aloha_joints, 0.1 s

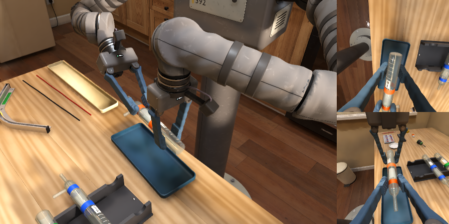R joints 32 47 -50 132 -131 57 -31, 415 -5 149, 25 81 -53, 97 -22 12, 24. L joints 71 37 -74 116 -139 118 -67, 442 109 127, -2 -8 -100, 97 -23 0, 25. Camera 832 424 605, -61 -49 -62, -64 77 1
[1.239, 0.654, -1.293, 2.028, -2.434, 2.059, -1.169, 0.20, 0.559, 0.822, -0.873, 2.308, -2.286, 0.995, -0.544, 0.19]

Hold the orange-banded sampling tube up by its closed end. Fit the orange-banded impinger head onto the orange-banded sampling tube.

[1.239, 0.645, -1.292, 2.030, -2.435, 2.059, -1.161, 0.00, 0.563, 0.783, -0.888, 2.294, -2.321, 0.995, -0.531, 0.00]
